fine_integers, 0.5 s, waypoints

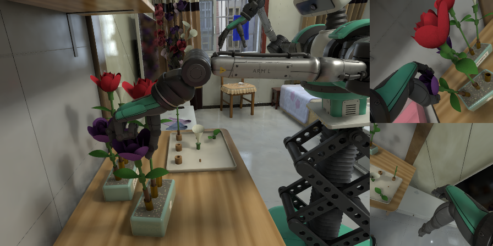R 402 -279 415, 0 0 -100, 100 0 0, 96, tips 15 -12 123, 21 106 124, 4 106 125, -13 107 122, -28 104 102. L 604 557 251, 21 5 -98, -98 9 -20, 54, tips 15 -14 124, 27 -90 128, 6 -76 125, -10 -41 58, -22 -41 53. Base. Camera 403 986 472, 19 -92 -34, -98 -18 -4
40227,-27928,41534,-22194,-22216,-41,9600,1494,-1203,12306,2111,10564,12424,395,10633,12532,-1255,10668,12163,-2814,10436,10223,60403,55726,25082,-19952,21748,-1536,5431,1524,-1363,12444,2667,-8982,12763,577,-7607,12494,-970,-4071,5753,-2162,-4077,5254,0,0,0

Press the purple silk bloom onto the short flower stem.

40240,-27949,41523,-22194,-22213,-42,9600,1492,-1200,12307,2112,10562,12425,393,10631,12533,-1256,10666,12164,-2815,10434,10224,60343,55514,23973,-19588,22044,-1813,3946,1567,-1955,12416,2606,-8600,12815,580,-7335,12425,-989,-4101,5780,-2126,-4075,5291,-7,-9,-2
